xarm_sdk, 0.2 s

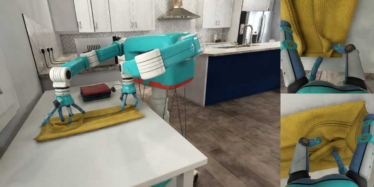R 604 -37 36, 11 5 -99, 21 -98 -2, 43, tips 0 -28 123, 96 0 108, 0 28 123, -96 0 109. L 271 26 27, 0 1 -100, 47 -88 0, 42, tips 0 28 123, 96 0 108, 0 -28 123, -95 0 110. Base. Camera 767 710 374, -61 -72 -32, -75 66 -6
right.set_servo_cartesian([603.5, -37.3, 36.1, -178.6, -6.9, 11.9])
right.set_gripper_position(289)
right.move_thumb(0.0, -28.0, 122.8)
right.move_index(96.0, 0.0, 108.4)
right.move_middle(0.0, 28.3, 122.9)
right.move_ring(-96.0, 0.0, 108.6)
left.set_servo_cartesian([271.2, 25.5, 26.8, -179.7, -0.4, 28.3])
left.set_gripper_position(284)
left.move_thumb(0.0, 27.9, 123.3)
left.move_index(96.2, 0.0, 108.3)
left.move_middle(0.0, -27.6, 123.1)
left.move_ring(-95.1, 0.0, 109.6)
base.move(0.0, 0.0, 0.0)

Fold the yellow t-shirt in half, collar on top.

right.set_servo_cartesian([603.2, -33.7, 35.8, -178.6, -6.9, 11.8])
right.move_thumb(0.0, -28.2, 122.4)
right.move_index(96.3, 0.0, 108.1)
right.move_middle(0.0, 28.7, 122.8)
right.move_ring(-96.7, 0.0, 108.2)
left.set_servo_cartesian([269.8, 29.2, 26.4, -179.7, -0.4, 28.2])
left.set_gripper_position(287)
left.move_thumb(0.0, 27.9, 122.7)
left.move_index(96.3, 0.0, 108.2)
left.move_middle(0.0, -28.0, 123.0)
left.move_ring(-96.2, 0.0, 108.8)
